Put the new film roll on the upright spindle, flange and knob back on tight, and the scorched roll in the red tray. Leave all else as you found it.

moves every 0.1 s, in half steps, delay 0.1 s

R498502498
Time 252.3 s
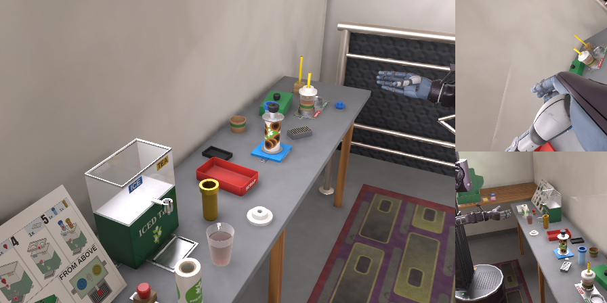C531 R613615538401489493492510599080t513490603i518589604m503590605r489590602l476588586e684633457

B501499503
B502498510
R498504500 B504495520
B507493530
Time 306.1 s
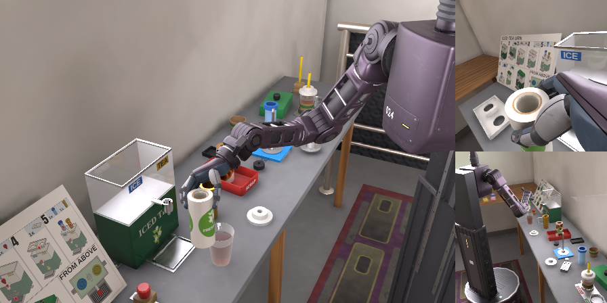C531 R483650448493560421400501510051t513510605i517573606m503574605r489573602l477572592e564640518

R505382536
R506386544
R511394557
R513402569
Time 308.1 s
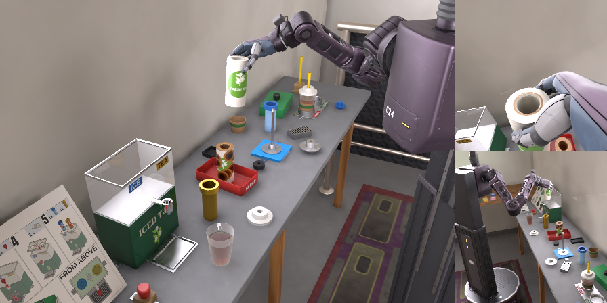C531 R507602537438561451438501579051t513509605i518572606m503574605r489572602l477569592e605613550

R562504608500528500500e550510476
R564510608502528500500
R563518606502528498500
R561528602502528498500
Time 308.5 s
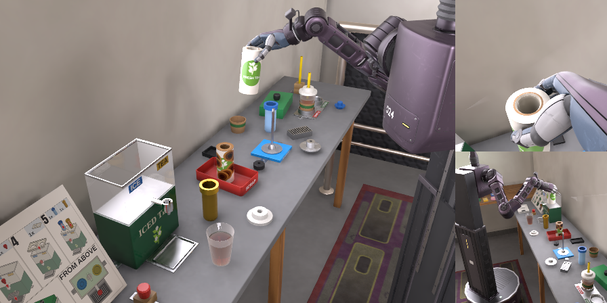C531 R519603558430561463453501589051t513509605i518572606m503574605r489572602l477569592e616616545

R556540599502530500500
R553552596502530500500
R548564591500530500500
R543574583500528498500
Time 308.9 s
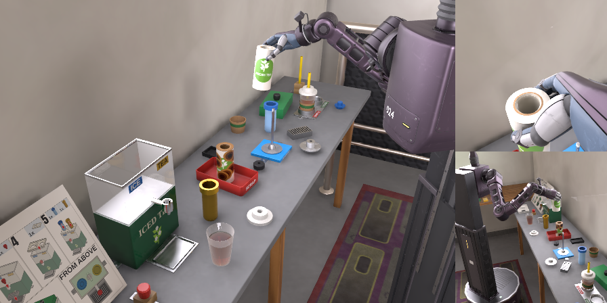C531 R530609579425562477471500596051t513509605i518572606m503574605r489572602l477569592e621619540

R538586578502528498500e502522477
R532592571502528500500e496524478
R525588558502524500500
R517574544500518500500
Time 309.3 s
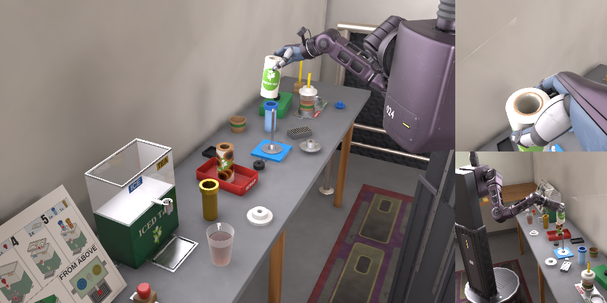C531 R538625596422562491489500599051t513509605i518572606m503574605r489572602l477569592e622624534

R509548527500512500500
R502526512
R500506500
R499500496
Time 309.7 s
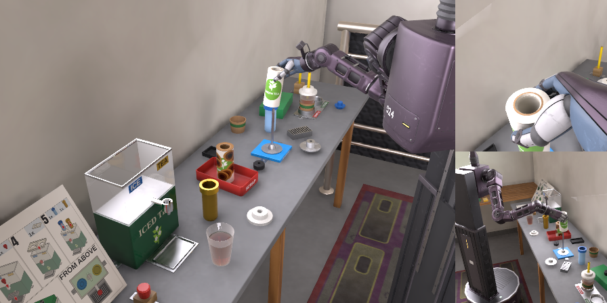C531 R540636603422562498498501600051t513509605i518572606m503574605r489572602l477569592e620628532

hold
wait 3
R497498496
hold
hold
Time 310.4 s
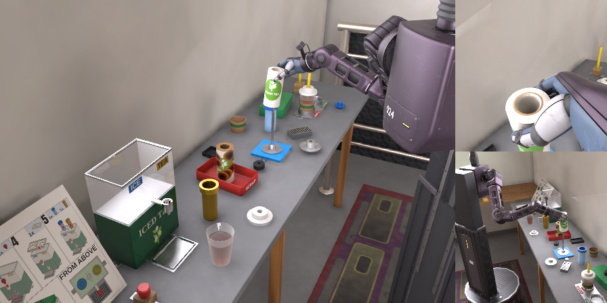C531 R540636603422562498498501600051t513509605i518572606m503574605r489572602l477569592e620628532

hold
R497508496502500491500
R495516497503500483500
R493526497502500481500
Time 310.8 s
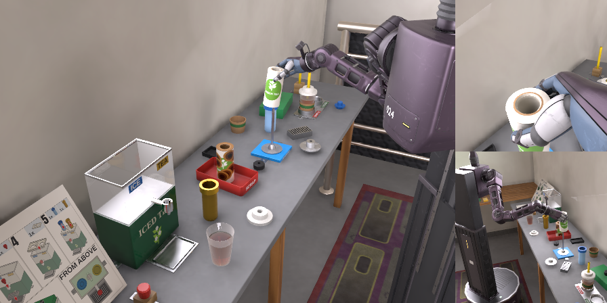C531 R540636602423563499498500600051t513509605i518572606m503574605r489572602l477569592e620628532

R493534497501500485500
R495548497
R499562496
R499580496
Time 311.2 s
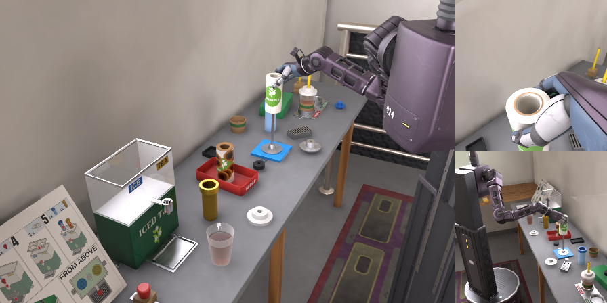C531 R539643602429571499498499600051t513509605i518572606m503574605r489572602l477569592e619628532

R500594498t501517498i499494500m501489498r500498499
R500606498
R500608498
R499594496
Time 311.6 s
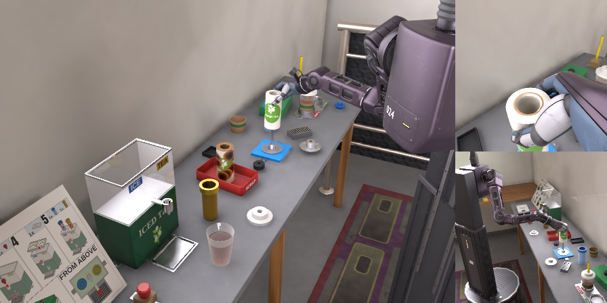C531 R539660602429570499498499600051t513509605i517572606m503573605r489572602l477569592e616633528

R499580496
R502558498
R502540500
R500530500
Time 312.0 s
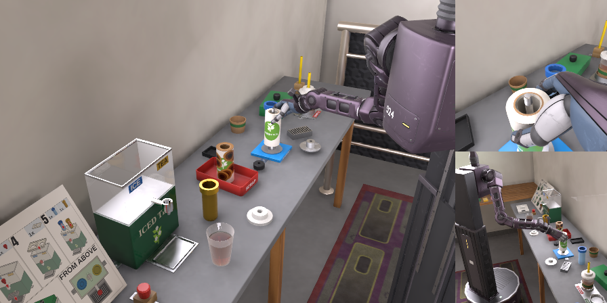C531 R540676602429570499498499600051t513509605i517572606m503573605r489571601l477569592e612636527

R500528498t500513499i500496500m500492499
Rt500504500i500499500m500497500r500499500
R500508498t500499500i500501500m500501500r500501500l500501500
Rt500497500i500503500m500503500r500503500l500503500
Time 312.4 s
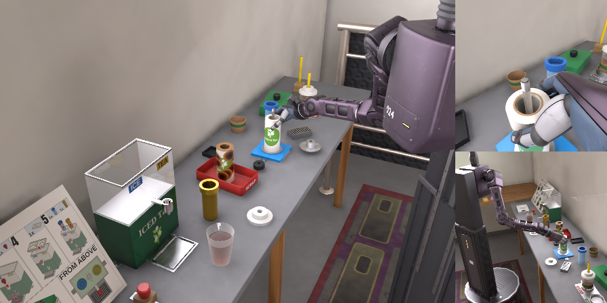C531 R540681602429570499498499600052t513509605i517573606m503574605r489571601l477569592e611636527

Rt500495500i500505500m500505500r500506500l500506500
Rt500488499i500509500m500510500r500510500l500511497
R498502498i500507500m500507500
Rt500493500m500503500r500505501
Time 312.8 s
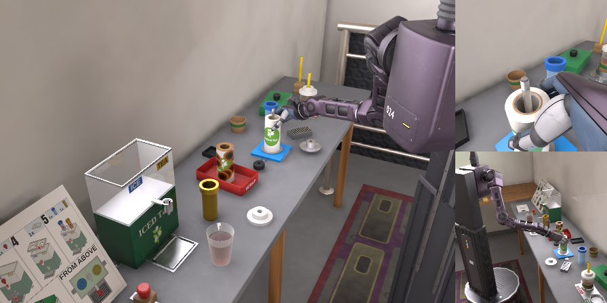C531 R540682602429571499498499600069t513500605i517581606m503582606r489580602l477578590e611636527

Rl500502500
hold
hold
R514484497l500502499
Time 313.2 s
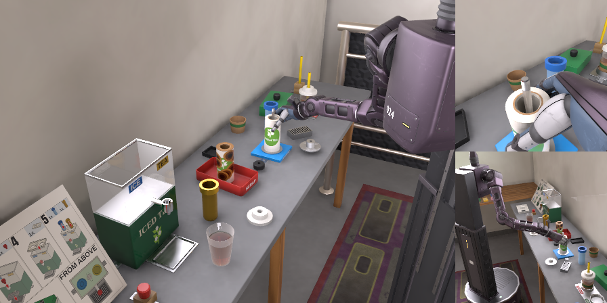C531 R540682602429571499498499600075t513495605i517583606m503583606r489583602l477581589e611636527

R530466498l500502499
R553450498502502500500
R561448498500506500500e561480488
R562470496500518502500e539502468
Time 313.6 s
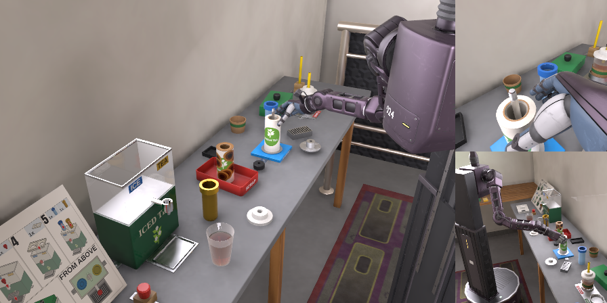C531 R547675602429571500499499600075t513495605i517583606m503583606r489583602l477582589e617634526

R554498496500530502500
R556526493500538502500
R562540492500540502500
R568548491501538504500
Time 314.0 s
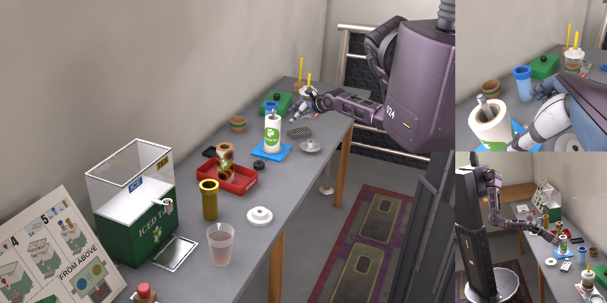C531 R558674602430570514519499598075t513495605i517583606m503583606r489583602l477582589e620638517

R566552491501538504500
R560552493502538502500
R554548494502540502500
R552546494500540502500
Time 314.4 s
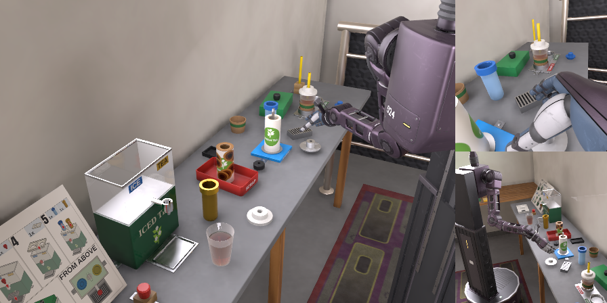C531 R571684602434568532543499590075t513495605i517583606m503583606r489583602l477582589e614645504

R549544492500536502500
R542538494500530502500
R532530496500524500500
R518516499500514500500
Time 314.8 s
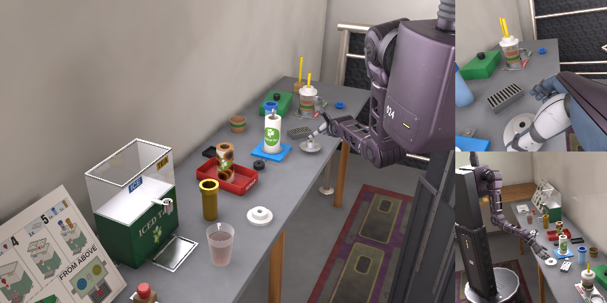C531 R581691601442567546563500578075t513495605i517583606m503583606r489583602l477582589e603650497

hold
R500502498
hold
hold
Rm500499500
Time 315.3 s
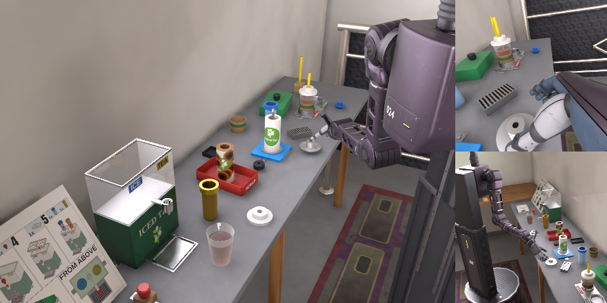C531 R583693601444567549566500575075t513495605i517583606m503583606r489583602l477582589e600650496

Rt500499499i499502499m500486498r500494500l499500500
Rt499497499i497504499m501466486r500474494l501484504
Rt499495498i496506498m501461470r501456476l505460495
Rt500495499m502470462r502460458l506453472
Rm501487473r501478464l503470458
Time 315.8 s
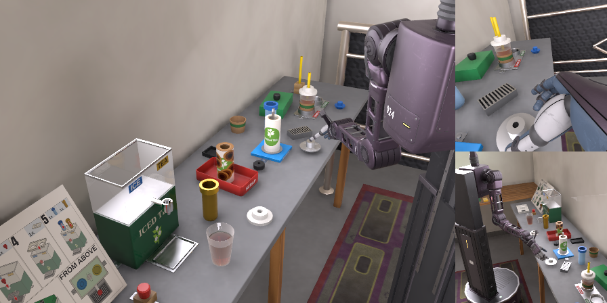C531 R582693601444567549566500575063t513493604i515587605m504550591r491555595l479562594e600650496

Rm501496487r501495478l500492469
Rm500499495l500502487
Rr500501497l500501496
Rm500500499r500500498l500501497
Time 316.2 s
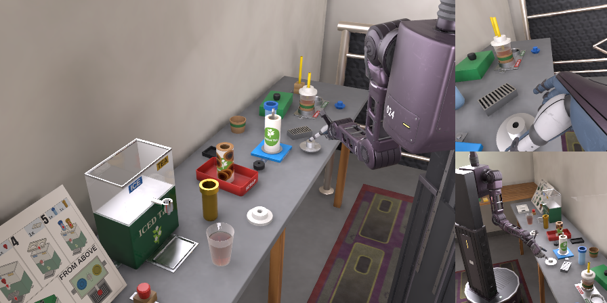C531 R582693601444567549566500575060t513490603i513589604m505536563r491533557l482532553e600650496

Rr500500499
hold
hold
Rl501500500
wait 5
R494512503t500509501i500485502
R489524506t500511501i500483502
R485530509t500514501i500485501
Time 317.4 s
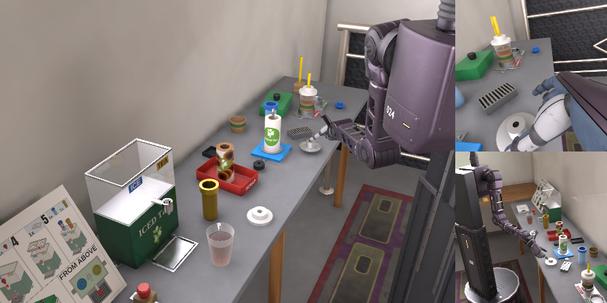C531 R582694601444567549566500575051t513495604i513580605m505536563r491534556l482533550e599650497

R483530509t500512500i500490500
R485530509t499511500i499496500
R485530509t500505500i500497500
R485530509t500503500i500499500
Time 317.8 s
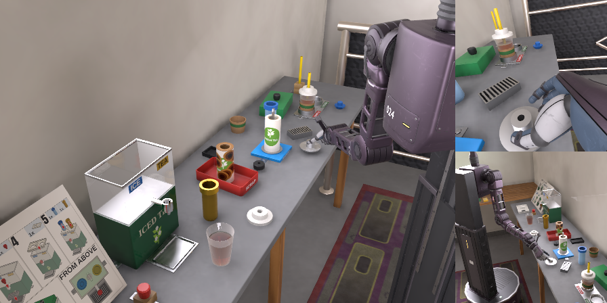C531 R579700603444567549566500575030t513509605i513568606m505536563r491534556l482533550e596650500

R485528509i500495500m500500499r500500499
R491520504i500499500m500500499r500500499
Rt500504499i500496499l500500499
Rt500501500i500502500m500500501r500500501l500499500
